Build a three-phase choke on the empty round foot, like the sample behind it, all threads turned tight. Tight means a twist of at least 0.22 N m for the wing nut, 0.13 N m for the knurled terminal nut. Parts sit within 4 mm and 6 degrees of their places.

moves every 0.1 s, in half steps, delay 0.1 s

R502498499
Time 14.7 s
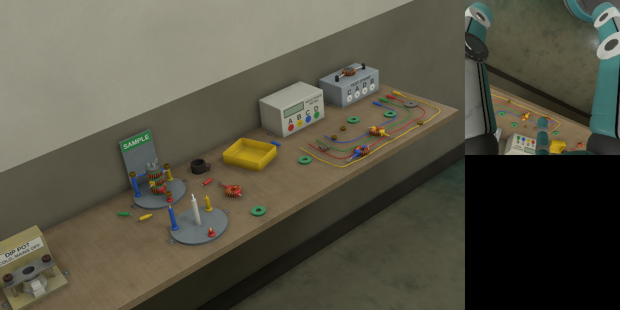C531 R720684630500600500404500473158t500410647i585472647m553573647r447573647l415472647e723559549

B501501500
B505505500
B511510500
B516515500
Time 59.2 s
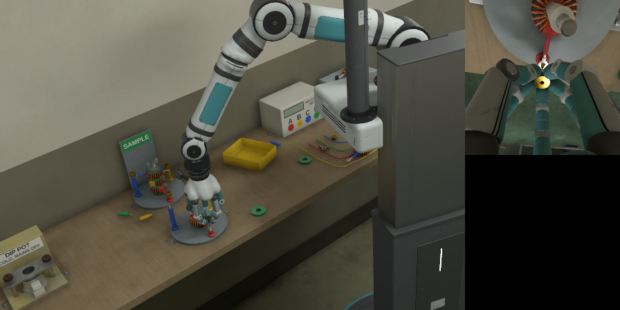C531 R445753581500600500599500485018t500484647i515495646m509514647r489514647l484495646e509610587

R502524503m495493496r506494495l506503497
R503520501
R503514501
R503508501
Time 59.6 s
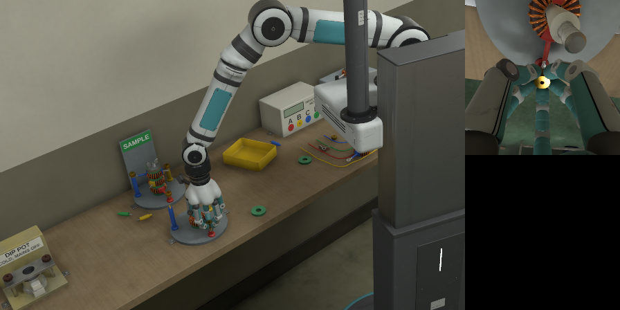C531 R445758581500600500599500485018t500484647i515495646m509514647r490514646l483495646e507615587

R503504501
hold
hold
hold
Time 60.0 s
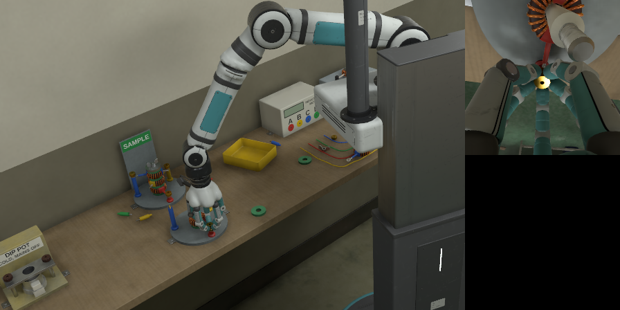C531 R445759581500600500599500485018t500484647i515495646m509513647r490514646l483495646e507615587

R502502499500514500500t500509496i490503495m493490494r507490494l510503495
R502504499500532500500t500509495i489503494m492489493l511504494
R502504499500562500500r508489493
R502502499501590502500t500509495
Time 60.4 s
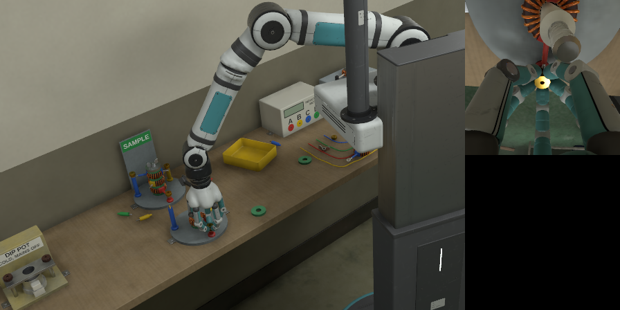C531 R445760581500600500597500474017t500484647i515495646m510513647r490514646l484495646e507616587

R503500501501604502500l511503494
R503498501498606501500i490504494l511502495
R503498501498606501500i490505494m490491493r507489494l511501495
R502498499500606500500
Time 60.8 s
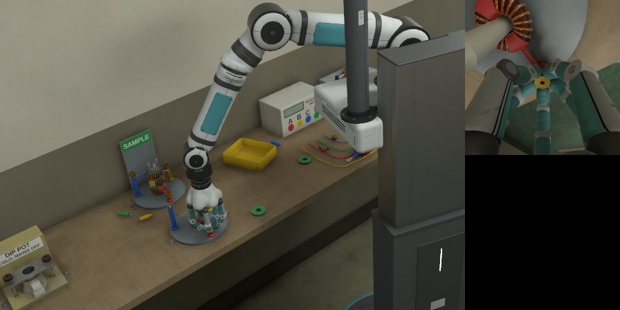C531 R445761581500600500547500412017t500484646i514494646m510512647r491514646l484496646e507616587

R502498499500606500500
R500498500500606500500
R500498500500606500500
R500498500500606500500
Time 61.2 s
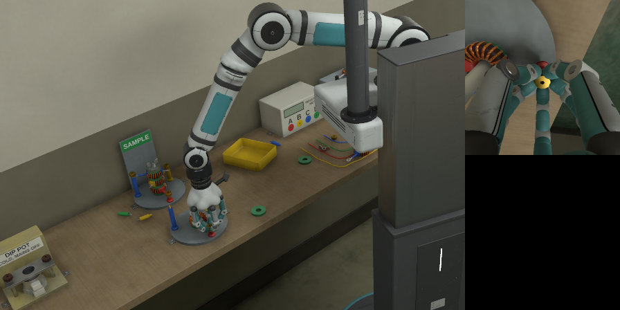C531 R445761581500600500470500405017t500484646i515495646m510513647r490514646l484496646e507616587

R501498502500606500500
R501498502501608502500
R501498502501608502500
R501498502498606501500
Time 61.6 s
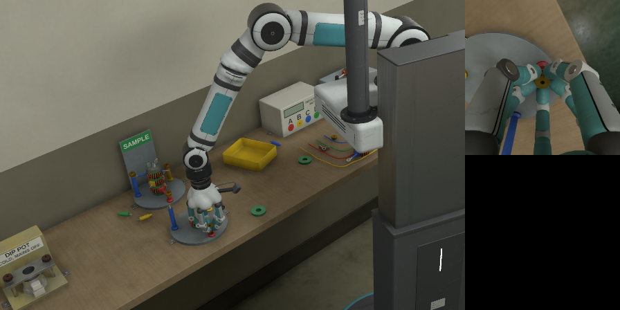C531 R445761581500600501416500446017t500484646i515495646m510513647r490514646l484496646e507616587

R501498502498606501500
R501498502500606500500i490505494m489491493r506490493l511501494
R501498502500606500500
R501498502500606500500
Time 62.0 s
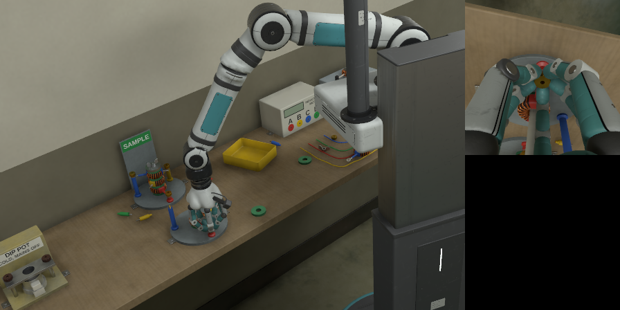C531 R445761581500600500403500523017t500484646i515495646m510513647r490514646l484495646e507616587

R501498502500606500500
R501498502500606500500
R504498502501606502500
R504498502501606502500m492490493r509491494l511504494
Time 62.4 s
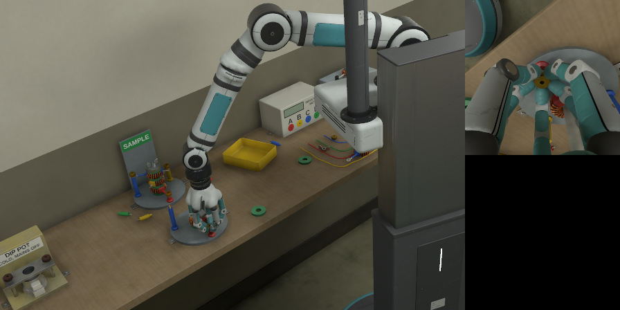C531 R445761581500600500456500590017t500484647i515496646m508514646r489513646l484494646e507616587

R503498501500606500500
R503498501498608501500i489502494l510505494
R504498502500608500500
R503498501500606500500
